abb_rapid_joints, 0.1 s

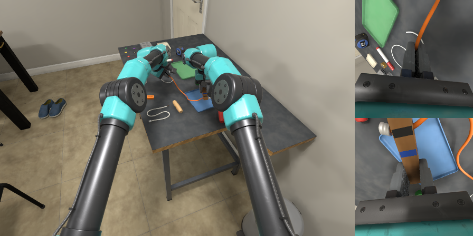R joints -13 70 44 -21 78 18, 816 -115 889, -9 -5 -99, -6 100 -4, 21. L joints -9 73 35 2 45 52, 929 90 901, 45 -40 -80, -61 52 -60, 3. Camera 49 2 1500, 67 2 -74, 3 -100 0
T_ROB_R: MoveAbsJ [-13.0,70.5,43.6,-21.4,77.7,17.6], vmax, fine, tool0;
T_ROB_R: g_MoveTo 20.7;
T_ROB_L: MoveAbsJ [-8.9,72.8,34.7,2.2,45.2,52.2], vmax, fine, tool0;
T_ROB_L: g_MoveTo 3.2;

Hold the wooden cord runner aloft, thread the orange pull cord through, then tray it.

T_ROB_R: MoveAbsJ [-12.7,74.0,38.8,-21.0,75.2,8.3], vmax, fine, tool0;
T_ROB_R: g_MoveTo 0.5;
T_ROB_L: MoveAbsJ [-9.7,76.4,30.0,-1.6,48.8,55.9], vmax, fine, tool0;
T_ROB_L: g_MoveTo 0.8;
